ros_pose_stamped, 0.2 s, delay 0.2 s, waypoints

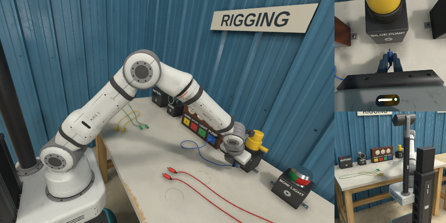R 670 -302 48, 53 1 -85, 1 -100 0, 13. Base. Camera 81 -526 497, 55 72 -42, 82 -55 13
pose: {position: {x: 0.6702, y: -0.3019, z: 0.0480}, orientation: {x: -0.961, y: -0.006, z: -0.275, w: 0.002}}
gripper: {position: 0.0132}
base: {forward: 0.0000, left: 0.0000, turn_left: 0.000}

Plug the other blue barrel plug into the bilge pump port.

pose: {position: {x: 0.6833, y: -0.2991, z: 0.0482}, orientation: {x: -0.961, y: -0.007, z: -0.275, w: 0.002}}
gripper: {position: 0.0001}
